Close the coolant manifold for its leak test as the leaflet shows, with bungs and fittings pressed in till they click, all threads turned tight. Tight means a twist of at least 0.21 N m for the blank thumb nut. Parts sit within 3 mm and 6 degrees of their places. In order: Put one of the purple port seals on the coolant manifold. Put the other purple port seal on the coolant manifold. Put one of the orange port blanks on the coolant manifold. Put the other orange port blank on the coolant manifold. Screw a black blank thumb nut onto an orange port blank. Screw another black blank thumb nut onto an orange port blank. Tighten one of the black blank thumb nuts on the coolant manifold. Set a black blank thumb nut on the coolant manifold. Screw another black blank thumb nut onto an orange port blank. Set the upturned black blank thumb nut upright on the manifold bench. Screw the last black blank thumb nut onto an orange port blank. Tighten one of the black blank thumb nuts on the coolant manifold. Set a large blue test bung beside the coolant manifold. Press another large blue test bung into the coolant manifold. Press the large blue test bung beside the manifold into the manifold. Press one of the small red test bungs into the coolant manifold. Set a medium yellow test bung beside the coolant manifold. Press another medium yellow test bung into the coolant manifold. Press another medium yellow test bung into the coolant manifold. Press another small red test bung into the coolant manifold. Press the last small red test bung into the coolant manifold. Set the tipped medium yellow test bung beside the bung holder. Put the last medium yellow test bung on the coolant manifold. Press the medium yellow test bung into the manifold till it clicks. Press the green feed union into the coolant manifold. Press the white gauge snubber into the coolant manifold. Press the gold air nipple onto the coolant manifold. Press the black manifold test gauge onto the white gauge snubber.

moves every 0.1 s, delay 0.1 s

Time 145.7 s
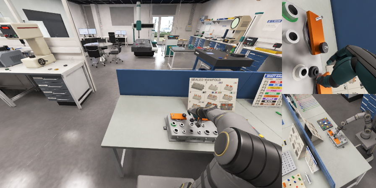C536 R595632362537591517459500591024t513514605i513565605m505537562e556553270

R503516502
R503516501
R503516501
R503514501
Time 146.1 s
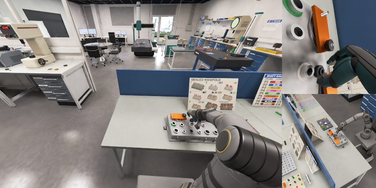C536 R596637362537591517459500591024t513514604i513565605m505537562e559554272

R503511501
R502507502
R501504501
hold
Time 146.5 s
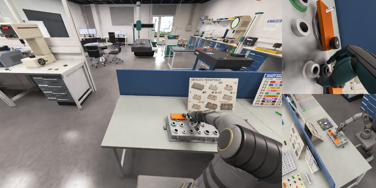C536 R597640363537591517459500591024t513514604i513565605m505537562e561555273

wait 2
Rt501505500i500495500
hold
Rt500505500
Rt500505500i500495500
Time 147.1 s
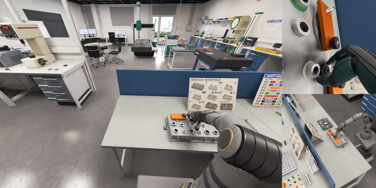C536 R597640363538591517459500591019t512517605i513562605m505537562e561555274

Ri500495500
Rt501504500i500495500
Rt501505500i500494500
Rt501500500i500494500
Rt501504499i501496499
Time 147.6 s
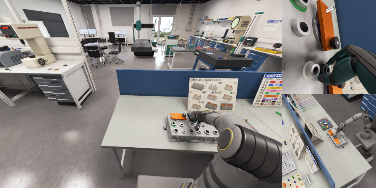C536 R597640363537591517459500591014t512520605i512558606m505537562e561555274

Rt501509498i501492498m500500498
R501502500t501514496i502488496m500500497
Rt501513497
Rt501513497i502487496m500500497
hold
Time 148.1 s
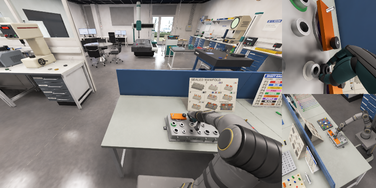C536 R597640363537591517459500591012t512521604i512557605m505537559e562555274

Rm500500497
hold
hold
Rt502513497m500500498
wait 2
R500499500m500500498
R500497500
R499494500
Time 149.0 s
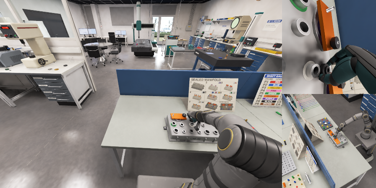C536 R597640363537591517459500591012t512522604i512557605m505537555e561555274

R498490499t501509498i502491498m500501499
R497485499t500506499i501494499m500501500
R497482499m500500501
R497480499
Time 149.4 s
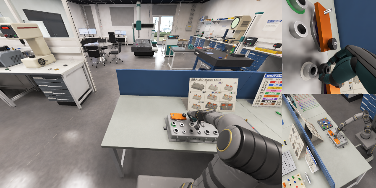C536 R596637362537591517459500591014t512521604i513557605m505538553e559554272

R497482498m500500502
R498486499
hold
hold
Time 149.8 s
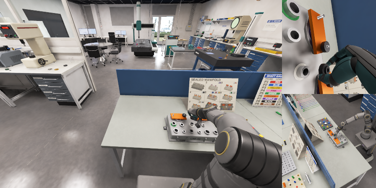C536 R595632362537591517459500591014t512521605i513557605m505537555e557553270

hold
R500500500
hold
R497497500
R491490501
R480480502499500501500
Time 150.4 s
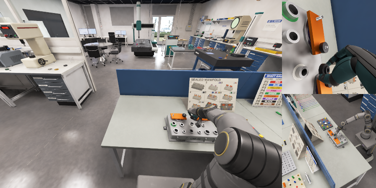C536 R595631362537591517459500591014t512521605i513557605m505538555e555552270

R466469503498500503500
R450466505496500508500
R436472508493500515500
R426483511491501521500i501492498
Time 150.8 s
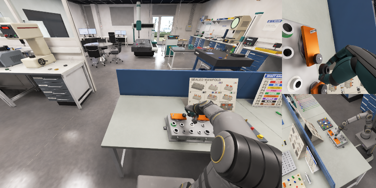C536 R586623363535592516459500591014t512521605i513557605m505538555e551551267

R422493512488501526500t500508498i501491498
R420498513487501529500t500509498i501490498m500500499
R420501513487500530500t500511497i501489497m500500498
R419503514487500531500t501512497i502488497
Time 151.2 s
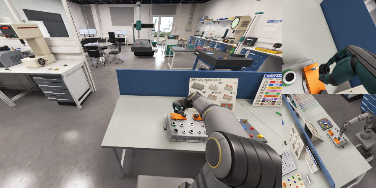C536 R561619366511599504460500592013t512521604i512557605m505538555e549551268

R419503514487501531500t501513497i502487496e512509526
R418504513487501531500
R419505513487501531500
R420510512487501532500
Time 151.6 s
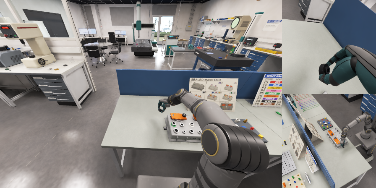C536 R534620369478597490460500592013t512521604i512556605m505538553e552554276

R422519512487501533500
R427531511486501534500
R433545510486501535500
R443555509487501534500
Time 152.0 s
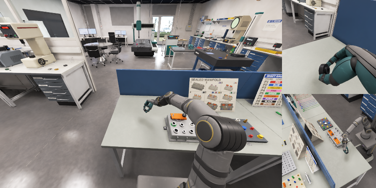C536 R507625372446581476460500592013t512521604i512556605m505538553e556560288

R453562506488502532500
R464558504490502526500
R475548502492502520500
R485533501495501513500
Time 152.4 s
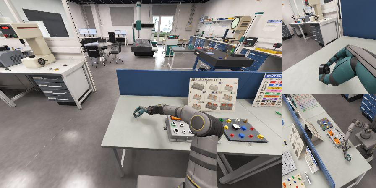C536 R489642374422553467461500592013t512521604i512556605m505538553e564578305

R493518500498501507500
Rt501511497i502490497m500500499
R500502500t501507499i501493499
Rt501506499i501494499m500500501
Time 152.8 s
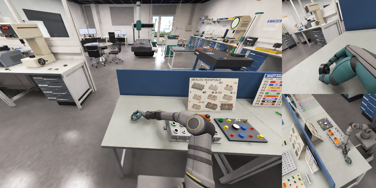C536 R485650374416542465462500592013t512521604i512556605m505538553e566588310

hold
Rm500500502
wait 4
R501503500
R501507500
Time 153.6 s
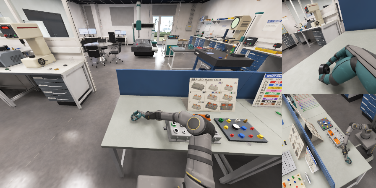C536 R485650374416542466462500593014t512521605i513557605m505537555e566588311

R501509500
R501509500
R501506500
R501504500
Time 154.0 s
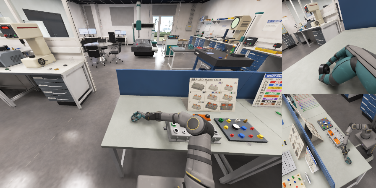C536 R485653374416542466462500592014t512521605i513557605m505537555e566590311

hold
hold
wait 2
Rt500503499i500497499
Rt499500500i500499500
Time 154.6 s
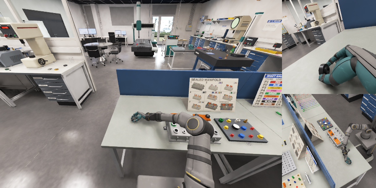C536 R485654375416542466462500593014t512521605i513557605m505537555e566590312

Rt500499500i500501500
Rt500498500i500502500
Ri500502500
R500500500t500497500i500503500
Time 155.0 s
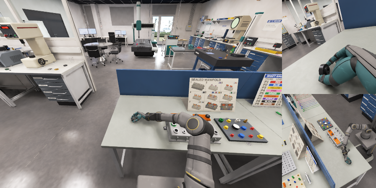C536 R485654375416542466462500593016t511519605i512559606m505538555e566590312

Rt501493500i500508500m500499503
Rt501493500i500508500m500500505
Rm500500505
Rm500500504
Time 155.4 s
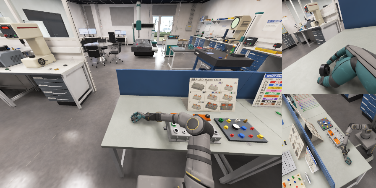C536 R485654375416542466462500593025t512513605i512566606m505537557e566590312

Rt501499500m500499503
hold
Rm500500501
hold
R500499500501500498500
R500498499503500493500
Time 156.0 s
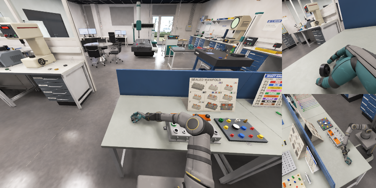C536 R485654375416543466462500593028t513511605i512568606m505537562e566590312

R499496499506500486500
R498495498509500478500
R497494498512500470500
R495494497514500464500
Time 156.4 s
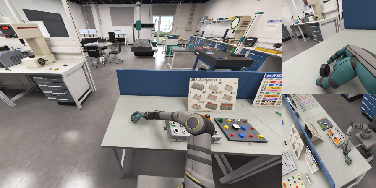C536 R485654374424557469462500592028t513511605i512568606m505537562e564585310

R495494498516500460500
R495494498517500459500
R495494498517500459500
R494494498517500459500
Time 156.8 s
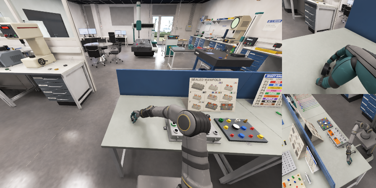C536 R484654374456588481462501592028t513511605i512568606m505537562e549571303

R494494498517500460500
R493495498517500460500e420494459
R493497498518500460500e421506458
R493499499518500459500e419519457
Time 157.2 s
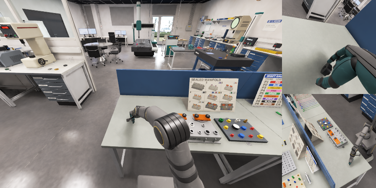C536 R484654373503600500461501592028t513511605i512568606m505537562e519564289

R493500499518500458500e420531456
R494499499518500460500
R494499499516500464500
R496499499513500472500
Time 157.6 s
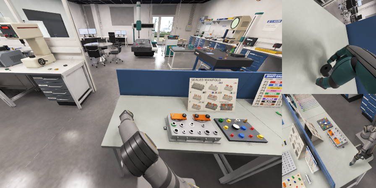C536 R483654373544588518461501592028t513511605i512568606m505537562e497574276

R497500500510500480500
R499500500506500488500
hold
hold
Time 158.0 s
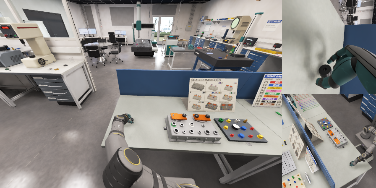C536 R483654374558577524462500592028t513511605i512568606m505537562e490581272

hold
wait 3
R502501501
hold
hold
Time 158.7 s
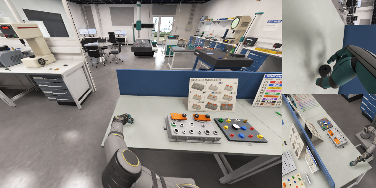C536 R483654374559577525462500592028t513511605i512568606m505537562e489582271

R501500500
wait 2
Rt500505500i501496500
R502499501500499500500i500495500
Rt500505500i500495500
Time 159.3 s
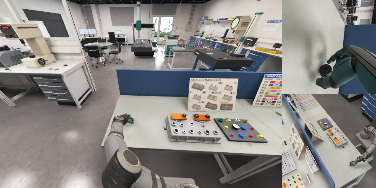C536 R483654374559577525462500592025t513513605i513566606m505537562e489582272

Rt500504500i500494500
R502500501500499500500t500504500i500494500
Rt500504500i500494500
R501500500t500504500i500494500
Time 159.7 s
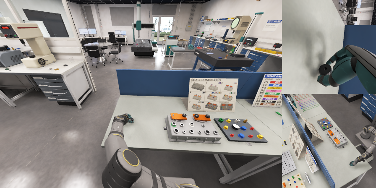C536 R483654374559576525461500592018t513517605i513560606m505537562e489582272

Rt499505500i500494500
Rt500502499i501496499
Rt500507498i501492497m500500499
Rt501511497i502488496m500500497
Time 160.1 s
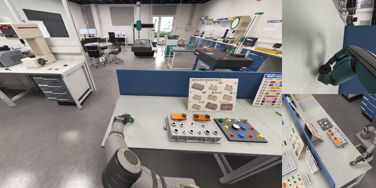C536 R483654374559576526460500592014t513519605i513557606m505537562e489582271

Rt501513497i501488497
Rt501513497m500500497
Rm500500497
hold
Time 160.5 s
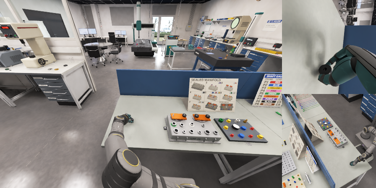C536 R483654374559576526460500592013t513520604i512555605m506537559e489582271

Ri502488496m500500497
R501499501
hold
Rm500500498
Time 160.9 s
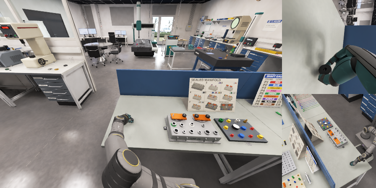C536 R483654374559576526460500592013t513520604i513555605m506537555e489582271

R501499500
hold
Rm500501499
hold
R501498500
R501496500
R501494500499500503500
